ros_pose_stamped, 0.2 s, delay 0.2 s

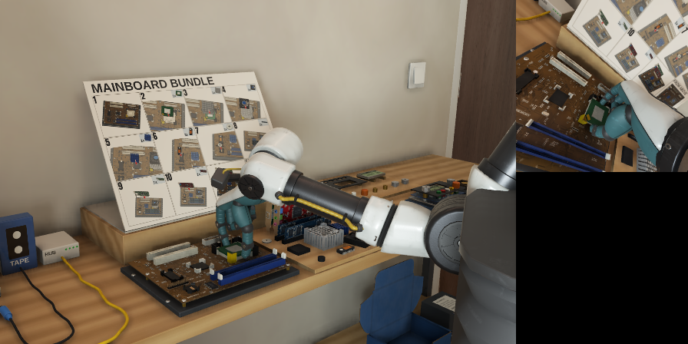R 550 -261 35, 0 -4 -100, 86 -51 2, 31, tips 15 14 124, 15 75 126, 6 45 62, -10 43 56, -22 42 51. Base. Camera 156 618 432, 36 -90 -26, -93 -37 1
pose: {position: {x: 0.5499, y: -0.2607, z: 0.0348}, orientation: {x: 0.868, y: 0.496, z: -0.011, w: 0.016}}
gripper: {position: 0.0309}
thumb: {thumb_x: 0.0155, thumb_y: 0.0140, thumb_z: 0.1245}
index: {index_x: 0.0154, index_y: 0.0749, index_z: 0.1256}
middle: {middle_x: 0.0063, middle_y: 0.0449, middle_z: 0.0625}
ring: {ring_x: -0.0098, ring_y: 0.0428, ring_z: 0.0559}
little: {little_x: -0.0218, little_y: 0.0418, little_z: 0.0507}
base: {forward: 0.0000, left: 0.0000, turn_left: 0.000}

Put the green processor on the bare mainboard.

pose: {position: {x: 0.5497, y: -0.2607, z: 0.0345}, orientation: {x: 0.868, y: 0.496, z: -0.011, w: 0.016}}
gripper: {position: 0.0476}
thumb: {thumb_x: 0.0157, thumb_y: 0.0035, thumb_z: 0.1246}
index: {index_x: 0.0153, index_y: 0.0897, index_z: 0.1258}
middle: {middle_x: 0.0063, middle_y: 0.0439, middle_z: 0.0695}
ring: {ring_x: -0.0098, ring_y: 0.0398, ring_z: 0.0589}
little: {little_x: -0.0207, little_y: 0.0388, little_z: 0.0537}
base: {forward: 0.0000, left: 0.0001, turn_left: 0.000}
